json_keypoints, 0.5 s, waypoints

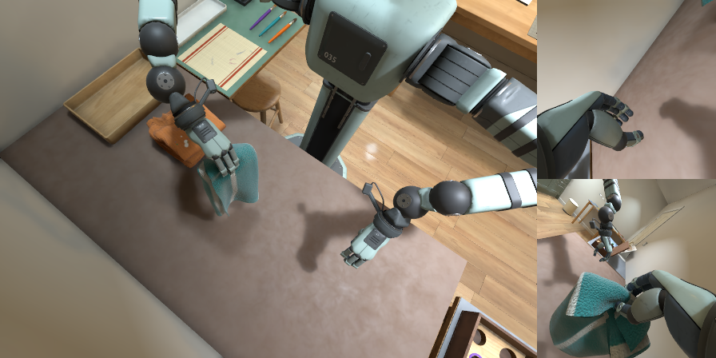R 491 -55 1074, 4 34 -94, 14 93 34, 8, tips 13 33 102, 18 54 106, 3 54 105, -11 51 103. L 425 294 934, 9 0 -100, -100 3 -9, 27, tips 13 -20 104, 18 -59 105, 4 -60 105, -11 -60 103. Base. Camera 651 145 1616, -32 -18 -93, -63 78 7
{"right": {"points": [486.5, -95.2, 1187.0, 489.0, -67.8, 1069.3, 493.0, -41.3, 1079.0], "thumb": [13.0, 33.3, 102.3], "index": [18.2, 54.4, 105.6], "middle": [3.3, 54.2, 105.0], "ring": [-10.8, 51.2, 102.6]}, "left": {"points": [414.7, 294.3, 1053.8, 401.7, 294.6, 932.2, 449.0, 293.3, 936.4], "thumb": [12.5, -19.5, 104.2], "index": [17.7, -59.4, 105.2], "middle": [3.6, -59.8, 105.3], "ring": [-10.8, -60.3, 102.5]}, "base": [0.0, 0.0, 0.000]}

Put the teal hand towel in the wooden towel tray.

{"right": {"points": [486.4, -224.6, 1237.7, 500.2, -193.2, 1122.3, 508.6, -176.5, 1129.6], "thumb": [16.2, 53.4, 92.4], "index": [16.7, 38.3, 99.9], "middle": [3.7, 46.3, 101.5], "ring": [-10.5, 48.5, 101.7]}, "left": {"points": [414.6, 294.0, 1054.0, 401.4, 294.3, 932.3, 449.1, 292.9, 936.6], "thumb": [12.6, -19.3, 104.2], "index": [17.7, -60.1, 105.1], "middle": [3.7, -59.9, 105.2], "ring": [-10.8, -60.4, 102.5]}}
